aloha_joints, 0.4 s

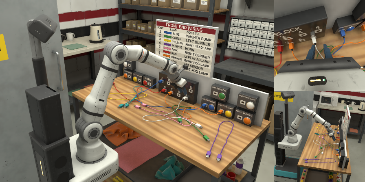R joints 12 19 99 4 29 -5, 683 -124 103, 55 -8 -83, -16 -99 -1, 29. Torso joints 362. Base. Camera -522 -926 748, 64 65 -41, 71 -70 0
[0.208, 0.335, 1.720, 0.065, 0.501, -0.089, 0.26, 0.362, 0.000, 0.000, 0.000]

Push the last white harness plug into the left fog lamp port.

[0.211, 0.301, 1.761, -0.272, 0.530, 0.456, 0.26, 0.362, 0.000, 0.000, 0.000]
